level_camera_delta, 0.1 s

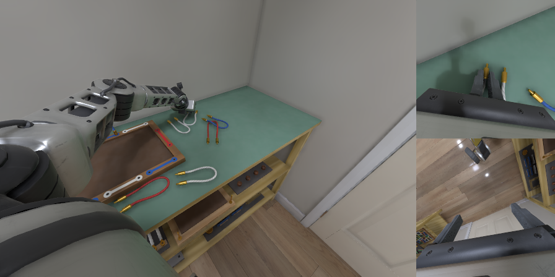R 387 246 -41, 0 100 0, -34 0 94, 110. L -108 444 727, 10 74 66, 99 0 -15, 12. Base. Head 35 41. Camera 1300, 0 66 75, 100 0 0

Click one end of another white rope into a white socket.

L500500500500500500488 B500500500
